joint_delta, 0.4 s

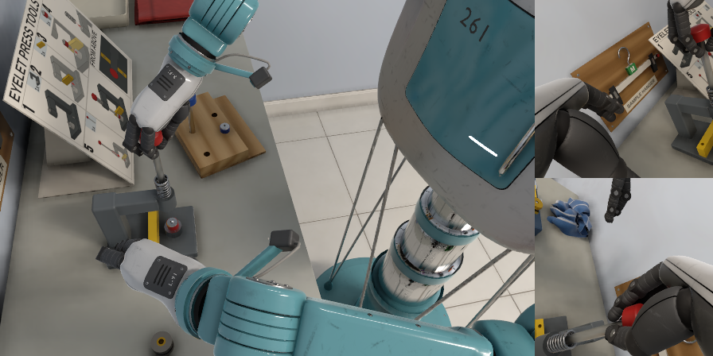R joints 32 44 -46 118 21 -70 26, 476 -209 266, 20 -18 -96, 90 42 11, 4, tips 15 36 123, 23 54 124, 6 56 124. L joints 41 11 -40 75 60 -51 -14, 530 -21 250, -2 -39 -92, -69 67 -27, 96, tips 15 12 123, 21 -106 124, 4 -106 125. Torso joints 491. Base. Camera 535 249 761, -29 -54 -79, -90 44 3

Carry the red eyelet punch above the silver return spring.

R500501501497501503498496t498509497i500499500m499490494 Lt500500500 B500500500
